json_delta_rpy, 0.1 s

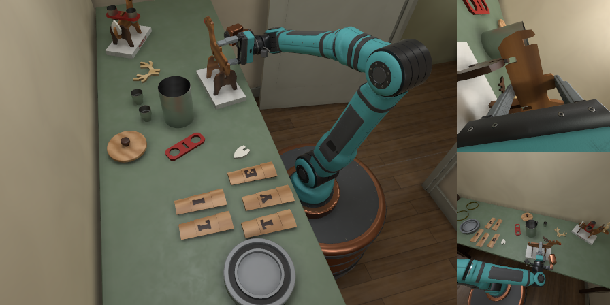R 357 -343 154, 99 10 0, 0 0 100, 79. Camera 628 664 894, -18 -60 -78, -96 29 0

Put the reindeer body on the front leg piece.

{"arm": {"position": {"x": 0.0, "y": 0.0, "z": -6.0}, "grip": 0.63}}
